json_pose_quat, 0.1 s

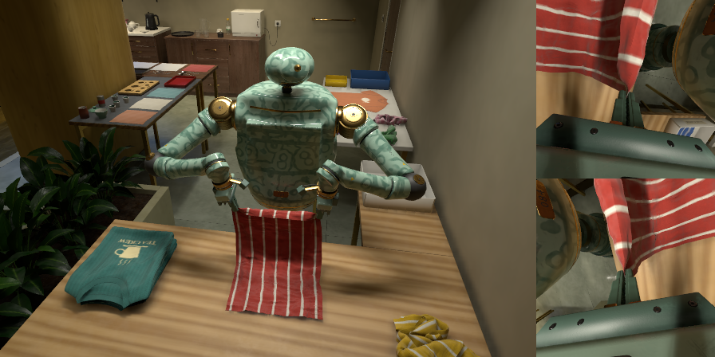R 265 -153 1021, -25 21 -95, 97 1 -25, 3. L 259 156 1021, -26 -11 -96, -97 -1 26, 2. Base. Camera 1330 155 1801, -85 -15 -51, -17 99 0
{"right": {"position": [0.265, -0.153, 1.021], "rotation": [0.164, -0.702, -0.693, 0.016], "gripper": 0.003}, "left": {"position": [0.259, 0.156, 1.021], "rotation": [0.130, 0.709, -0.691, -0.054], "gripper": 0.002}, "base": [0.000, 0.000, 0.000]}

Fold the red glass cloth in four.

{"right": {"position": [0.290, -0.151, 1.010], "rotation": [0.126, -0.701, -0.701, -0.023], "gripper": 0.005}, "left": {"position": [0.284, 0.158, 1.009], "rotation": [0.091, 0.711, -0.698, -0.016], "gripper": 0.000}}
